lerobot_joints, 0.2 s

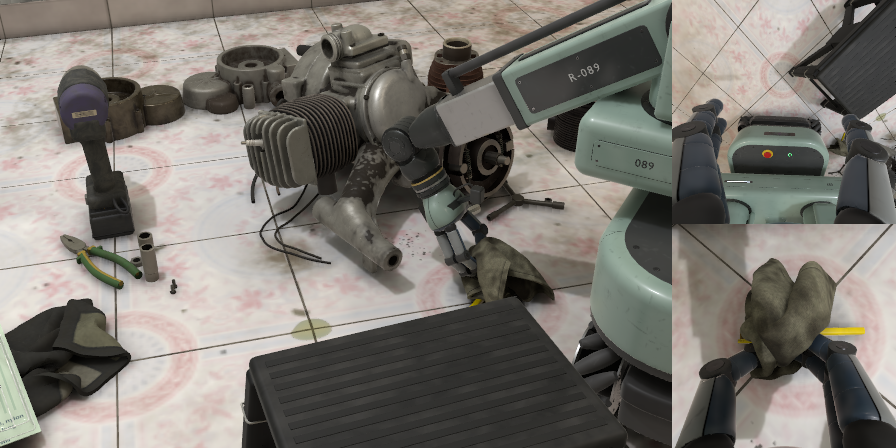R joints 90 56 97 0 -92 -90, 47 -457 44, 0 59 -81, 100 -1 0, 7, tips 0 -16 143, 12 7 144, -12 8 145. L joints -20 115 144 0 -115 110, 529 -7 525, 0 0 -100, 0 -100 0, 126, tips 0 75 145, 12 -74 147, -12 -74 147. Torso joints 20. Camera 1155 -11 895, -70 -46 -54, -53 85 -3
{"right_j1.pos": 90.4, "right_j2.pos": 56.3, "right_j3.pos": 96.9, "right_j4.pos": -0.1, "right_j5.pos": -92.2, "right_j6.pos": -89.8, "right_grip.pos": 6, "right_thumb_x.pos": 0.0, "right_thumb_y.pos": -16.4, "right_thumb_z.pos": 143.2, "right_index_x.pos": 11.5, "right_index_y.pos": 7.2, "right_index_z.pos": 144.3, "right_middle_x.pos": -11.5, "right_middle_y.pos": 8.3, "right_middle_z.pos": 145.1, "left_j1.pos": -20.2, "left_j2.pos": 115.2, "left_j3.pos": 143.7, "left_j4.pos": -0.1, "left_j5.pos": -115.0, "left_j6.pos": 110.2, "left_grip.pos": 100, "left_thumb_x.pos": 0.0, "left_thumb_y.pos": 75.2, "left_thumb_z.pos": 145.4, "left_index_x.pos": 11.5, "left_index_y.pos": -74.1, "left_index_z.pos": 146.5, "left_middle_x.pos": -11.5, "left_middle_y.pos": -74.1, "left_middle_z.pos": 146.5, "t1.pos": 19.6}

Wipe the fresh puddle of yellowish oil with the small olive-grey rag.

{"right_j1.pos": 90.3, "right_j2.pos": 56.3, "right_j3.pos": 100.0, "right_j4.pos": -0.3, "right_j5.pos": -91.6, "right_j6.pos": -90.2, "right_grip.pos": 0, "right_thumb_x.pos": 0.0, "right_thumb_y.pos": 5.7, "right_thumb_z.pos": 132.3, "right_index_x.pos": 11.5, "right_index_y.pos": -8.8, "right_index_z.pos": 136.3, "right_middle_x.pos": -11.5, "right_middle_y.pos": -10.9, "right_middle_z.pos": 135.9, "left_j1.pos": -20.2, "left_j2.pos": 115.2, "left_j3.pos": 143.7, "left_j4.pos": 0.0, "left_j5.pos": -115.0, "left_j6.pos": 110.2, "left_grip.pos": 100, "left_thumb_x.pos": 0.0, "left_thumb_y.pos": 75.2, "left_thumb_z.pos": 145.4, "left_index_x.pos": 11.5, "left_index_y.pos": -74.1, "left_index_z.pos": 146.5, "left_middle_x.pos": -11.5, "left_middle_y.pos": -74.1, "left_middle_z.pos": 146.5, "t1.pos": 19.6}
